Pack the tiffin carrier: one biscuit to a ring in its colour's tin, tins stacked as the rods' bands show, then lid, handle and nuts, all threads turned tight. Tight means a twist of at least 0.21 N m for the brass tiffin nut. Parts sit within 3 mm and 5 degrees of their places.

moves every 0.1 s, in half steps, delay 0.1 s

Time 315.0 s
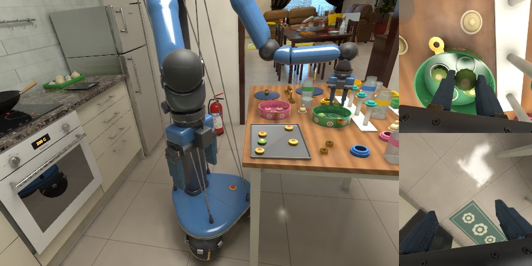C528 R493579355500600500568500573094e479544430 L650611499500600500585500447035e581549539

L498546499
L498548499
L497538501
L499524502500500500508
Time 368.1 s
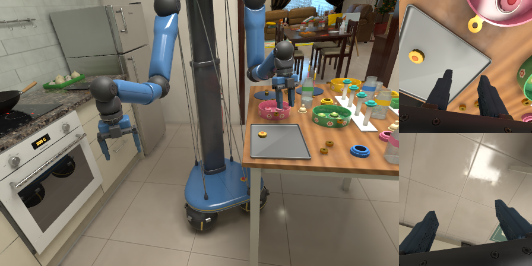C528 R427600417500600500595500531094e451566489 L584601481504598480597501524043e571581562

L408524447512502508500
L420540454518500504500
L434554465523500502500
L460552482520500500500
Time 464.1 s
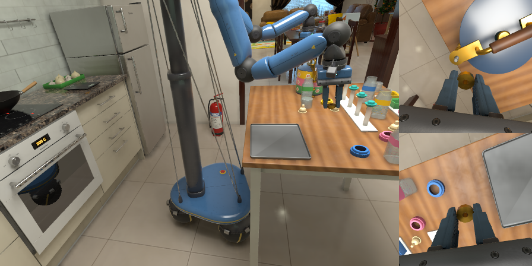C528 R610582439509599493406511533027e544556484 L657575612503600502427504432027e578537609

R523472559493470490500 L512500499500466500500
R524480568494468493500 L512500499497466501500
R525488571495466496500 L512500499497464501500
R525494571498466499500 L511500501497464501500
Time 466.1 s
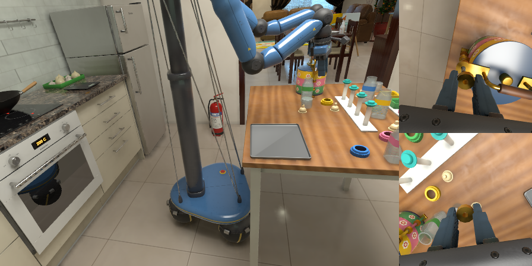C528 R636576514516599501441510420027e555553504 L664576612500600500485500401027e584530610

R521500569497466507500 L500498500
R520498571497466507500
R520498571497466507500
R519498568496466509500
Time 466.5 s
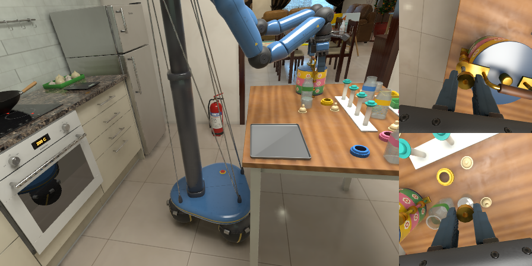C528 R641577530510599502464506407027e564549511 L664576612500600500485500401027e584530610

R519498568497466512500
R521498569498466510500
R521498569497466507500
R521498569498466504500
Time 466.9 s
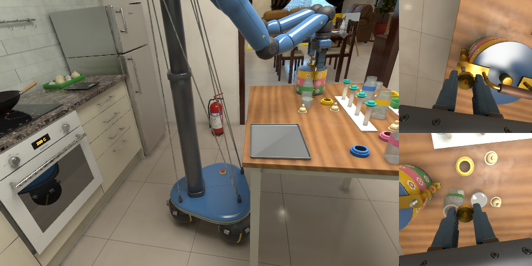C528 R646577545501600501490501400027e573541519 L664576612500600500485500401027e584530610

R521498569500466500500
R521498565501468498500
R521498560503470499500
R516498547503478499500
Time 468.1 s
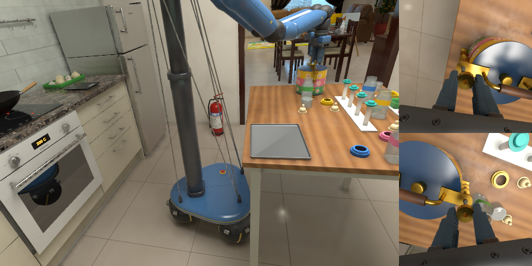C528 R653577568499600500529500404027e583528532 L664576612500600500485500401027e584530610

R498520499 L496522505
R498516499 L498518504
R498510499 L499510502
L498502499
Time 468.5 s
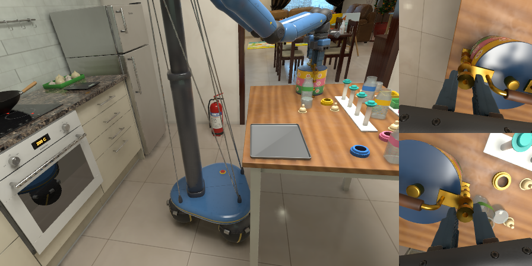C528 R653581568500600500529500404027e582529531 L663581613500600500485500401027e584531610

L498500499
hold
R497500501
R497504501 L500502500
R498508499 L499508502
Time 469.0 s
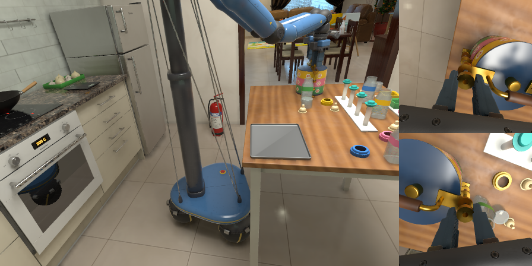C528 R653581568500600500529500404027e582529531 L663581613500600500485500401027e584531610

R498510499 L499512502
R500512500 L500512500
R500512500 L499512502
R500508500 L500508500
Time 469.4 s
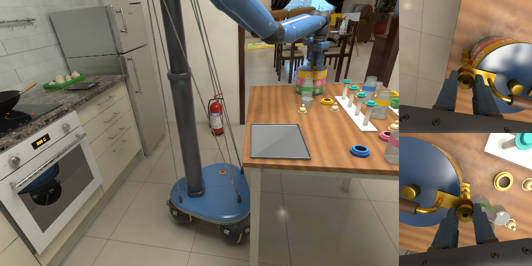C528 R653584568500600500529500404027e582529531 L663584613500600500485500401027e584531610

R498504499 L497506501
hold
hold
R499502502500544500500 L499500502501542503500
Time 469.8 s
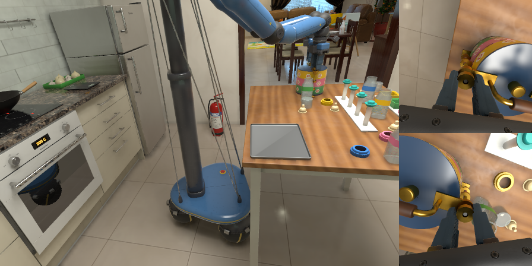C528 R653585568500600500529500404027e582529531 L663585613500600500485500401027e583531610

R499502502500588500500 L499500502501586503500
R500502500500602500500 L499500502500602500500
R500502500500602500500 L497500501500602500500
R498502499500604500500 L497500501499602502500
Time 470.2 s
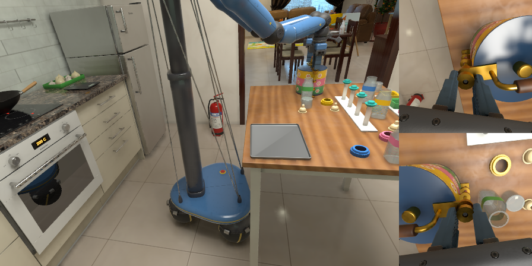C528 R653585568500600500477500403027e582529531 L663585613500600500438500422027e584531610

R498502499500604500500 L498502499499602502500
R498502499500604500500 L498502499500604500500
R498502499500604500500 L497502501499604502500
R498502499500602500500 L497502501499602502500
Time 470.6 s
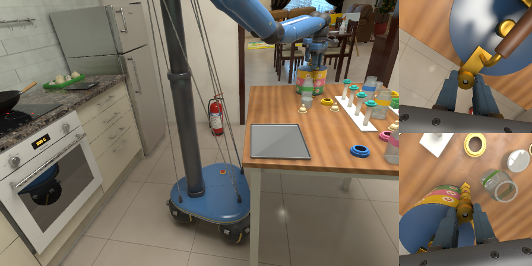C528 R653585568500600500415500448027e582529532 L663585613500600501401500489027e584531610

R496502498500602500500 L496502500499602502500
R496502498502604501500 L496502500499602502500
R496502498502604501500 L496502500499602502500
R496502498500604500500 L496502500500602500500
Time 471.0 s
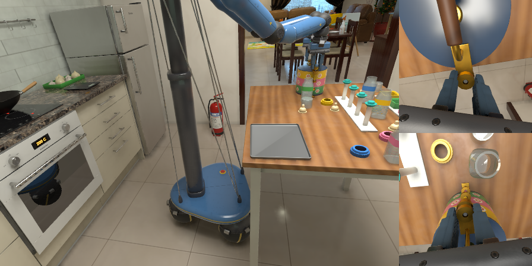C528 R653585568500600500403500523027e582529531 L664585613500600500422500563027e584531610

R495502497499604502500 L496502500502604501500
R495502497499604502500 L496502500501604503500
R495502497499604502500 L496502500499602502500
R495502497501602503500 L495502502499602502500
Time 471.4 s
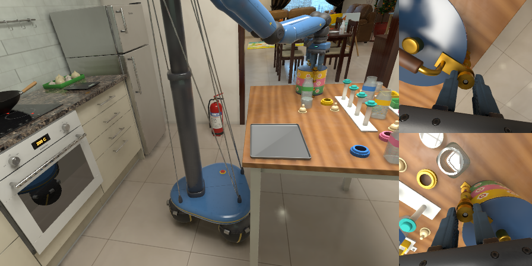C528 R654585568501600500448500586027e582529531 L664585613500600500490500599027e584531610

R494502499502602501500 L495502502501602503500
R496502500501604503500 L495502502502602501500
R496502500501604503500 L495502502500602500500
R496502500500602500500 L497502503499602502500
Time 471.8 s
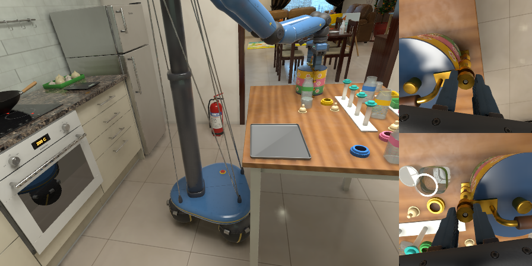C528 R653585568501600500524500597027e582529531 L664585613500600500563500578027e584531610

R496502500500602500500 L497502503501602503500
R496502500502604501500 L497502503500602500500
R497502501502604501500 L497502503500602500500
R497502503502602501500 L497502503502604501500
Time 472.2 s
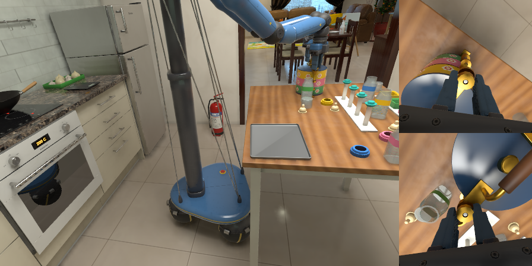C528 R653585568501600500586500551027e582529531 L663585612500600500599500510027e584531610

R497502503500602500500 L498502504502602501500
R497502503500602500500 L498502504499602502500
R499502502502602501500 L498502504499604502500
R499502502502604501500 L498502504500602500500
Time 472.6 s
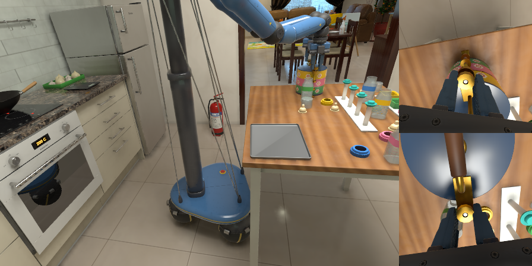C528 R653585567501600500597499476027e582530531 L663585612500600500577500437027e584531610

R499502502500596500510 L498502504500594500510
R499502502500560500507 L499502502502560501507
hold
hold
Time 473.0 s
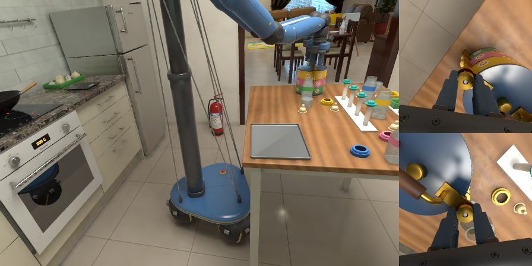C528 R653585568501600500562500422027e581530531 L663585613500600500523500403027e584531610

hold
R502498501500500500500 L500498500500500500500
R500498500500494500500 L500498500500494500500
R498498499500456500500 L500498500500456500500
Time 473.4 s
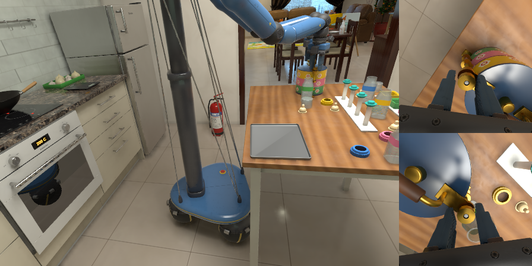C528 R653586568500600500562500421034e582530531 L663586613500600501522501403034e583531610

R498500499500416500500 L500498500500416500500
R500500500500402500500 L500498500500402500500
R500500500500398500500 L500500500500398500500
R500498500500396500500 L498500499500396500500
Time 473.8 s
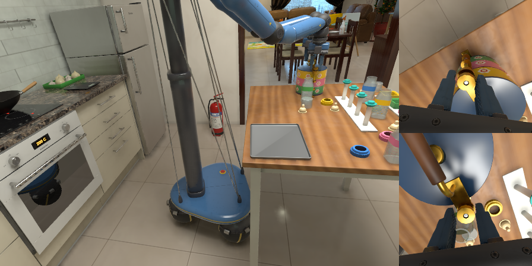C528 R653586568500600500593500462034e582530531 L663585613499600500568501427034e584531610

R500498500500398500500 L498500499500398500500
R500498500500398500500 L500500500502398501500
R498500499500398500500 L500498500502398501500
R498500499500398500500 L500498500501398498500
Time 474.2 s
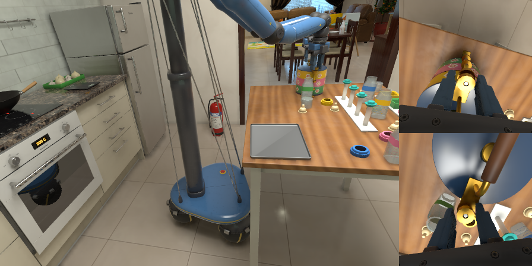C528 R653585568500600500592500540034e582529531 L663586613499600500600501497034e584531610

R500500500500398500500 L498500499501398498500
R500500500500398500500 L498500499500398500500
R500500500500398500500 L500500500500398500500
R498500499500398500500 L499500502500398500500
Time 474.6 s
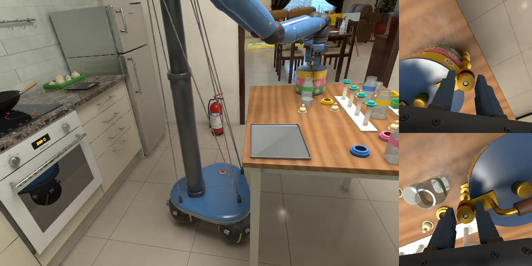C528 R653586568500600500537500593034e582529531 L663586613500600500573500568034e584531610

R498498499500398500500 L500498500500398500500
R500498500500398500500 L500498500500398500500
R499498502501396498500 L498498499500396500500
R499500502501398498500 L498500499500398500500
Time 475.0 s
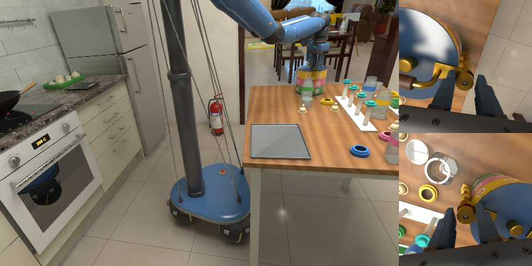C528 R653586568500600500460500592034e582529531 L663585613500600500503500600034e584531610

R498500499498398499500 L500500500500398500500
R500498500498398499500 L500500500500398500500
R500500500500398500500 L500500500502398501500
R500500500500398500500 L500500500502398501500
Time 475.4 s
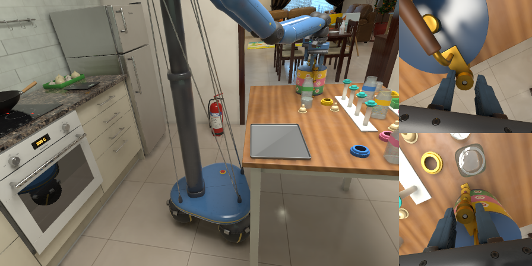C528 R653586568500600500407500537034e582530531 L663586613499600500431500573034e584531610

R500500500500398500500 L500498500501398498500
R498498499500396500500 L498498499501396498500
R498498499500396500500 L498500499500396500500
R500500500500398500500 L500500500500398500500
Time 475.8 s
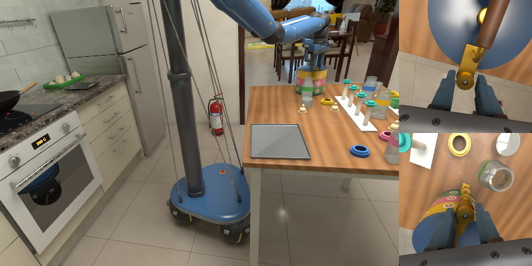C528 R653586568500600500409500459034e582529531 L663586613500600500400500502034e584531610

R500500500501398498500 L499498502501398498500
R500500500501398498500 L500498500501398498500
R498500499498398499500 L498500499500398500500
R500498500498398499500 L498500499500398500500
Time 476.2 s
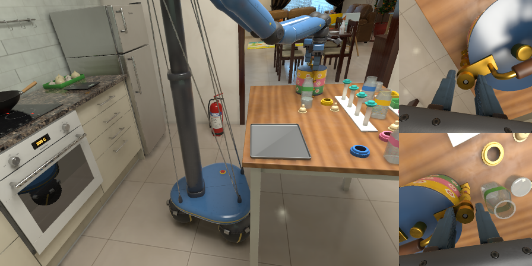C528 R653586568500600501464501407034e582530531 L663586613500600500428500431034e583531610

R500498500500404500500 L500500500500404500500
R500498500500440500500 L500498500500442500500
L500498500500480500500
hold
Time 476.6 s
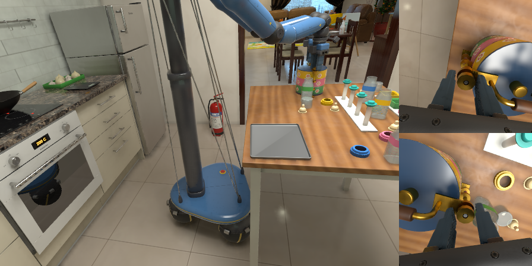C528 R653586568500600500528500404034e582529531 L663586613500600500484500401034e584531610

R498500499500500500486 L500500500500500500486
hold
hold
hold
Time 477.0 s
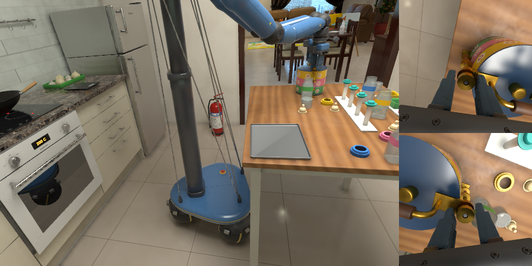C528 R653586568500600500529500404034e582530531 L663586613500600500486500401030e584531610

hold
hold
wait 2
R500500500500544500500 L499498502500544500500
R500500500500588500500 L499500502500588500500
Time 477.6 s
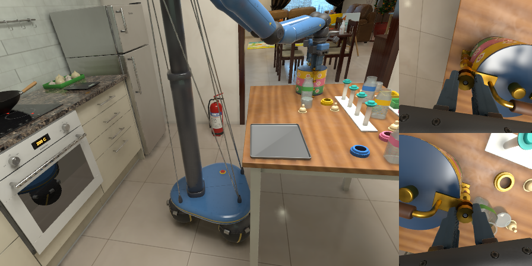C528 R653586568500600500529500404025e582530531 L663586613500600500486500401025e584531610

R500500500500602500500 L499500502500602500500
R500500500500602500500 L497500501500604500500
R500500500500602500500 L497500501500604500500
R501500498500604500500 L497500501500604500500
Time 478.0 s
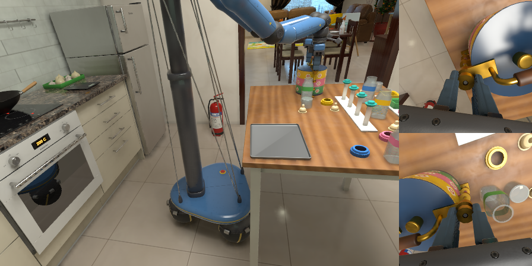C528 R653586568500600500459500409025e582529531 L663586613500600500424500435025e584531610

R501500498500604500500 L497500501500604500500
R499500497500602500500 L497500501499604502500
R499500497500602500500 L497500501499604502500
R499500497500604500500 L497500501500604500500
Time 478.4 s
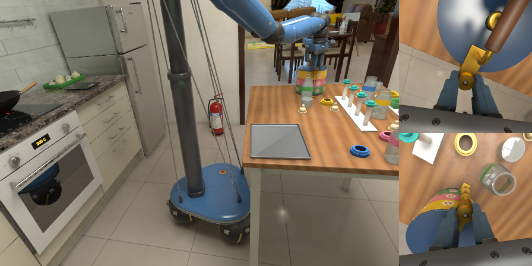C528 R653586568500600500406500465025e582529532 L663586613500600500400500508025e584531610

R499500497500602500500 L497500501500604500500
R499500497500602500500 L497500501499604502500
R497500497500602500500 L497500501499604502500
R496500498500604500500 L497500501500604500500
